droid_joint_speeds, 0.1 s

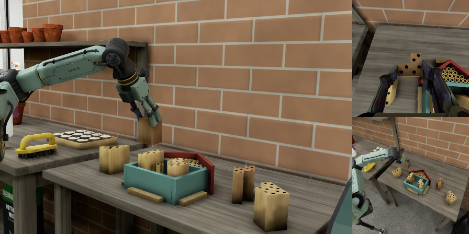R joints -64 102 65 118 -80 -92 116, 748 47 185, 57 10 -81, 17 -98 0, 54. Torso joints 618. Base. Camera -19 -880 360, 69 71 -14, 72 -69 3

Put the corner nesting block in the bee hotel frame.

[0.03, 0.14, -0.22, 0.46, -0.29, -0.10, -0.45, 0.62, 0.002, 0.000, 0.000, 0.00]
